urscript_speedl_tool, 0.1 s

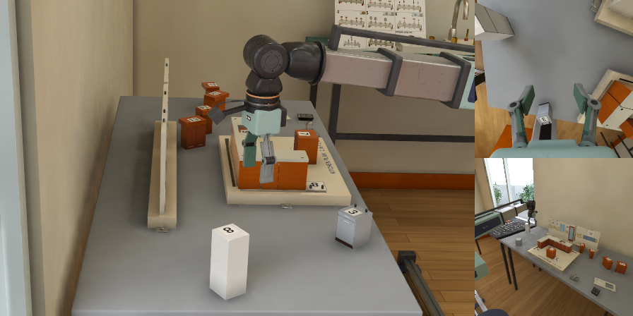R 69 575 1397, 0 100 1, -39 -1 92, 70. Camera 717, 2 37 93, 100 -5 0

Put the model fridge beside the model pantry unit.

speedl(in_tool([0.159, -0.171, -0.016, -0.01, 0.00, -0.28]), a=5)
rq_move(68)
